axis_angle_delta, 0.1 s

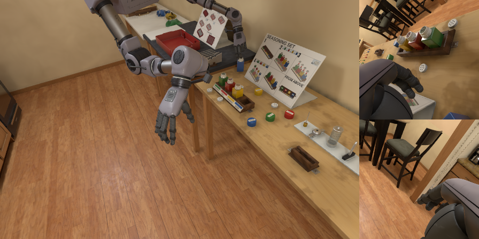R 576 -420 323, 13 -4 -99, -2 -100 3, 96, tips 15 -12 123, 26 105 124, 5 106 125, -16 106 122, -40 102 103. L 335 523 137, 21 15 -97, -40 91 5, 68, tips 15 -5 125, 24 -88 125, 5 -88 126, -11 -40 66, -27 -38 59. Base. Camera 935 -798 809, -53 55 -64, 79 60 -13

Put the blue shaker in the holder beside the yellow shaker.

right position: 0.0 0.0 0.0
left position: 0.0 2.4 -1.8; rotation: -0.15 -0.98 0.14 5.1; gripper: 6.9; thumb: 0.0 0.0 0.0; index: 0.0 0.0 0.0; middle: 0.0 0.0 0.0; ring: 0.0 0.0 0.0; little: 0.0 0.0 0.0
base: 0.0 0.0 0.0
